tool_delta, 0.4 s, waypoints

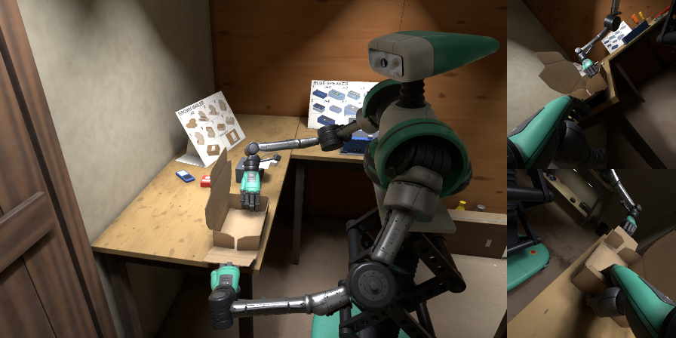R -3 754 1127, 1 100 0, -3 0 -100, 4, tips 16 49 121, 21 68 125, 4 67 123, -13 65 121, -27 66 109. L -68 760 713, 0 89 45, 1 45 -89, 64, tips 15 -6 125, 21 -85 125, 4 -85 125, -13 -88 122, -27 -88 109. Base. Camera 1572, -1 46 89, 100 1 0

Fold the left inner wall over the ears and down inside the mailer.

R500500500500500500496t501521488i499483495m500494497r501496498l499501500 L501453466487502507492t500493500i500505500m500503500r500504500l500503500 B500500500
